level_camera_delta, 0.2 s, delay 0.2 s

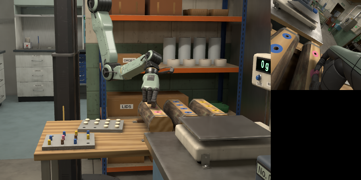R 88 390 1629, -1 100 -6, -15 -6 -99, 1, tips 23 40 129, 25 67 131, 8 54 78, -13 51 69. Base. Camera 1302, 0 18 98, 100 -1 0

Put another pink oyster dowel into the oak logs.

R500501500500500500502t500499500i500502500m500500501r500500500 B500500500
